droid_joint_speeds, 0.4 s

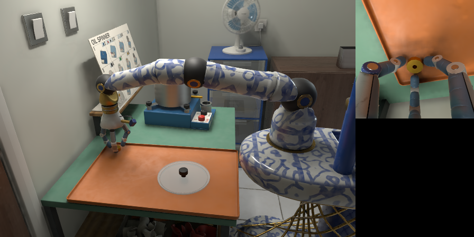R joints -13 70 -33 42 33 74 -58, 701 21 27, 0 0 -100, 66 75 0, 39, tips 0 -27 147, 23 14 147, -24 14 147. Torso joints 451. Base. Camera 277 889 594, 18 -88 -44, -98 -18 -4

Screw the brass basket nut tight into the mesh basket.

[0.00, 0.02, 0.01, 0.00, 0.00, -0.03, 0.00, 0.83, 0.000, 0.006, 0.000, -0.004, -0.003, 0.000, 0.014, -0.007, 0.000, 0.000, 0.000, 0.000, 0.000]
